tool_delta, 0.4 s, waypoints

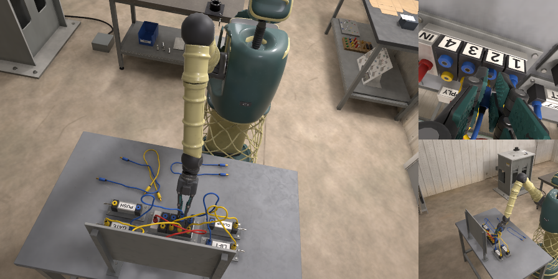R 27 1188 534, -9 82 -57, 99 0 -14, 13. Base. Camera 1299, 9 79 61, 99 -11 0

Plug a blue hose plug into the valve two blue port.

R505500507500500500493 B500500500
